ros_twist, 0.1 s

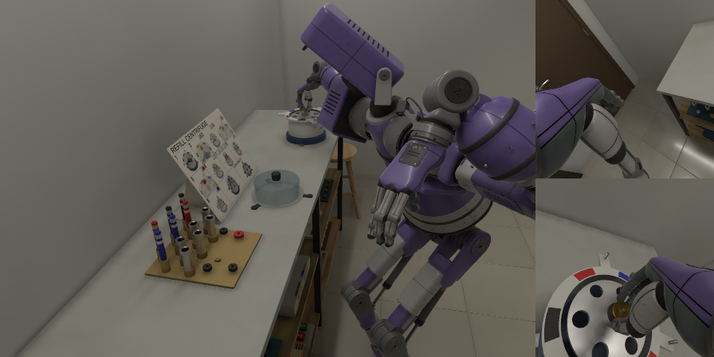R -17 -830 149, 0 0 -100, 36 -93 0, 23, tips 15 27 125, 24 65 125, 6 65 125, -10 43 56. L 330 400 340, 0 0 -100, -92 -39 0, 96, tips 15 12 123, 21 -106 124, 4 -106 125, -13 -107 122. Base. Camera 695 895 731, -25 -86 -45, -95 31 -7

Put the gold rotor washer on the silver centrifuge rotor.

right_twist: {linear: {x: -0.001, y: 0.000, z: -0.011}, angular: {x: 0.00, y: 0.00, z: 0.00}}
right_gripper: {position: 0.008}
right_thumb: {thumb_x: 0.000, thumb_y: 0.000, thumb_z: 0.000}
right_index: {index_x: 0.000, index_y: 0.000, index_z: 0.000}
right_middle: {middle_x: 0.000, middle_y: 0.000, middle_z: 0.000}
right_ring: {ring_x: 0.000, ring_y: 0.000, ring_z: 0.000}
left_twist: {linear: {x: 0.000, y: 0.000, z: 0.000}, angular: {x: 0.00, y: 0.00, z: 0.00}}
left_gripper: {position: 0.096}
left_thumb: {thumb_x: 0.000, thumb_y: 0.000, thumb_z: 0.000}
left_index: {index_x: 0.000, index_y: 0.000, index_z: 0.000}
left_middle: {middle_x: 0.000, middle_y: 0.000, middle_z: 0.000}
left_ring: {ring_x: 0.000, ring_y: 0.000, ring_z: 0.000}
cmd_vel: {linear: {x: 0.000, y: 0.000}, angular: {z: 0.00}}
